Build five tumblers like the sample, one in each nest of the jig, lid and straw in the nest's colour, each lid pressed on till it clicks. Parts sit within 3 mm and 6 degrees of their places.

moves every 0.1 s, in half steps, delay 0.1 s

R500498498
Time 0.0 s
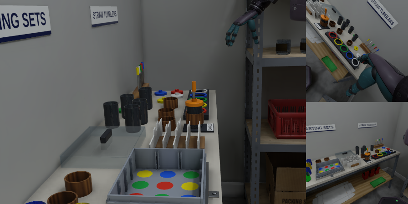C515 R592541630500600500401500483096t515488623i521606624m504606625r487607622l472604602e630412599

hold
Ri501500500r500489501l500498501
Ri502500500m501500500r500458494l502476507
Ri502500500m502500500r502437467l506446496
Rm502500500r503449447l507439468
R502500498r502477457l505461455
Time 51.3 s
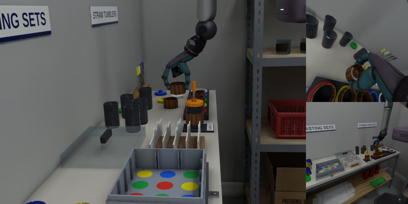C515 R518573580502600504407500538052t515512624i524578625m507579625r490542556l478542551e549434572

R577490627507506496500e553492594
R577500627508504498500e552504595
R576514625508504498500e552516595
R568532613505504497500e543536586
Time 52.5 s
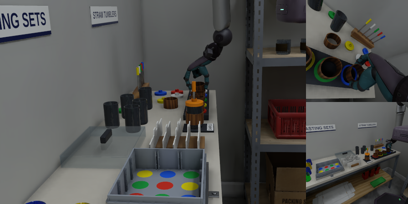C515 R541584619506599512410501543052t515512624i524578625m507579625r490542556l478542551e561445601

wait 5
R501498497
hold
hold
hold
R501504497t500515498i500492499m499492499r500501500
R502508495
R501512493
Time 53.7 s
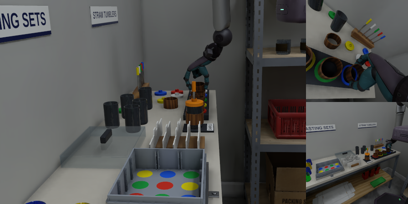C515 R541584619506599512410501543052t515512624i524578625m506579625r490542556l478542551e561445600

R499512494
R499508494
R499506494
R500504496493500504500
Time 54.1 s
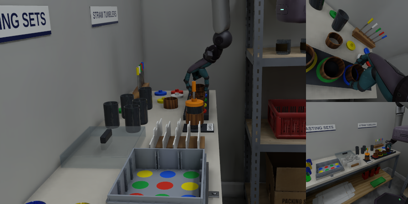C515 R541586618506599512410501543052t514512624i524578625m506579625r490543556l478542551e560447600

R503506501486500507500
R505506504480500510500
R506506508480500510500
R505504506484500508500
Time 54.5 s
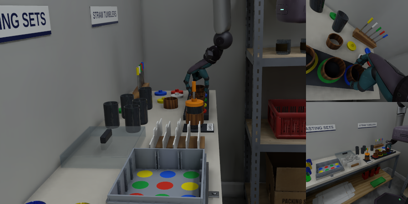C515 R540587618504600507410500543052t513511624i524577625m506579625r490543556l478542551e564448605

R503502505
hold
R503500501
hold
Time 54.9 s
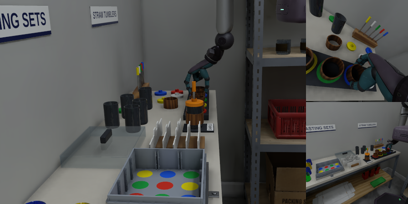C515 R541588618500600500410500543052t514511624i524577625m506579625r490543556l478542551e570449611

hold
hold
Rt503515499
hold
hold
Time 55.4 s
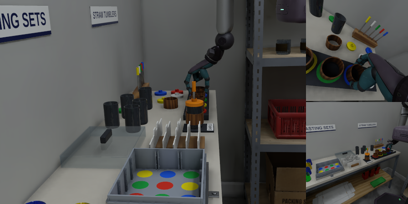C515 R541588619500600500410500543052t515511624i524577625m506579625r490543556l478542551e570449611

hold
R504498498t500508500i499496500m500496500
R504496498t499500500i500499500m500500501
Rt500498500i500502500m500502500
R502492499t500496500i500504500m500504500
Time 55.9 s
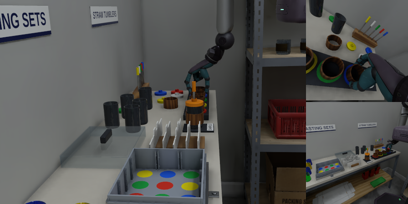C515 R541588618500600500410500543054t515510624i524578626m506580626r490543556l478542551e570449611

R502478499t500491500i500513500m500511499r500499502l500499501
R495462496t500487500i500516500m500515500r500497503l501497503
R475446482t500492500r500498506l501498505
R449440463i499505500r500499504
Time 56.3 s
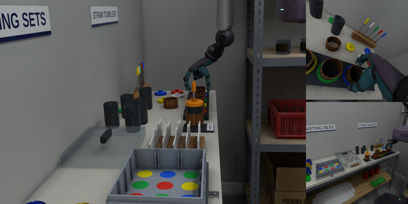C515 R541584618500600500410500543079t515499625i525593626m506593626r490540558l478539553e571446610

R420450442r500500503l500500502
R403470426m501500499r500500502l500501503
R392490419r500500502
R392504419r500500502l500500503
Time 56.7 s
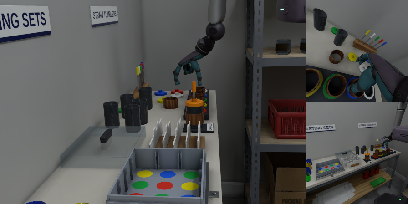C515 R528577610500600499410500543082t515498625i524595626m506595625r490540563l478540557e565439601

R404520428r500500502
R421530440r500500502
R447536460l501500501
R473536478r500500501
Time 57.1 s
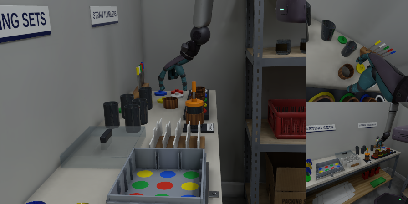C515 R513581598500600499410500543082t515498625i524595626m507595625r490540565l478539559e553441588

R489524492501500502500
hold
hold
hold
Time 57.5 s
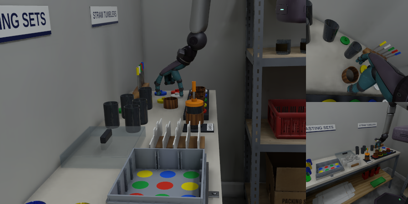C515 R510585597500600500410500543082t515498625i524595626m507595625r490540566l479539560e550446585

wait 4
R502508499t500504500i500497500m500495501
R503518501
R501528502t500504500i500497500m500495500
R501534502t500504500i500497500m500495500
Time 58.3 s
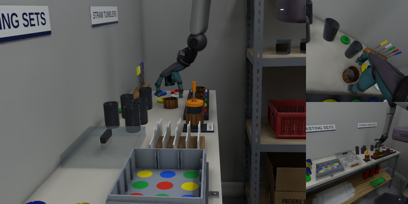C515 R510586597500600500410500543075t515502625i524593626m507591626r490540566l479539560e549447585

R501534502t500504500i500497500m500495500
R502530499t500504500i500497500m500495500
R502522499t500504500i500497500m500495500
R502514499t500504500i500497500m500495500
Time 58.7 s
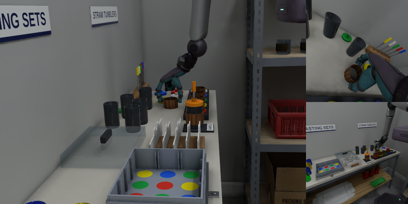C515 R510592597500600500410500543066t515506625i523589626m507585626r490540566l479539560e548453586

Rt500504500i500496500m500495500
Rt500504500m500495500
Rt500504500i500496500m500494500
Rt500499500i500496500m500499500
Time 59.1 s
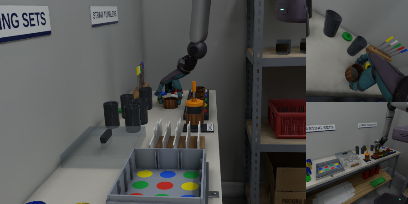C515 R510593597500600500410500543057t515510625i523585626m507580626r490540566l479539560e548454586

Ri500496500
Ri500496500
Ri500495500
Ri500495500
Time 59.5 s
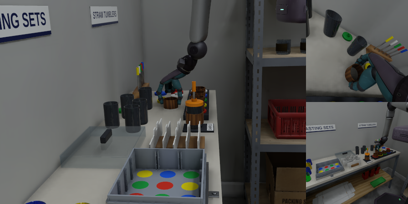C515 R510593597500600500410500543056t515508625i523580626m507580626r490540566l479539560e548454586

Ri500498500
Rt500506500m500497499l500500499
Rt501513499i500496499m500494498r500500497l500500497
Rt501517499i499493499m500492498
R503488501t501515499r500500497
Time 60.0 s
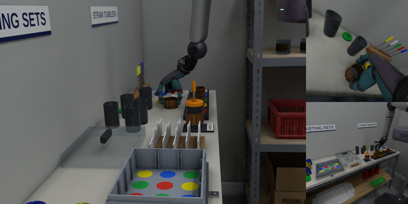C515 R510593597500600500410500543053t515510624i524578626m507578625r490540564l479539558e548454586

R504468503502502499500t501515499i499491499m499492499r500500497l501501498
R511442512l501501498
R526418529504506498500r500500497l501501498
R545410551505508497500r500500497l500500498
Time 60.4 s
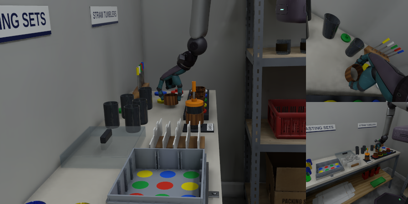C515 R511588598500600501410500543052t515510625i523578626m506577625r490540561l479540555e548451585

R563416573504510495500
R575434587504510495500t500516498r500501497l500500498
R583452599506510495500
R586466604507510496500
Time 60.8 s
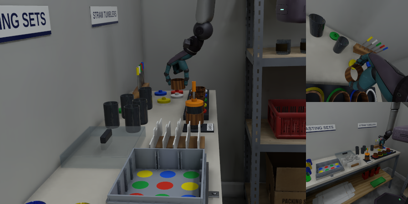C515 R520575609502600503412500548052t515510624i523578626m506577625r490540558l479540553e555437588

R587478606509512495500r499501499l500501498
R589494605507512496500
R588512603507512496500
R577534591507510496500r500502499
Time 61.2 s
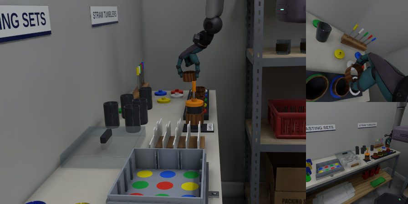C515 R534572627505600507416500554052t515510624i523578626m506577625r490541557l478541551e564433597

R559556571507508496500
R538564543
R521558523505504497500
R511540508
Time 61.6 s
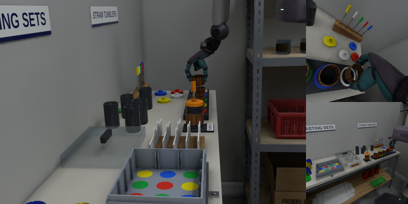C515 R543581638507599510418500557052t515510624i523578626m506577625r490543556l478541551e568441606

hold
R502508499
hold
hold
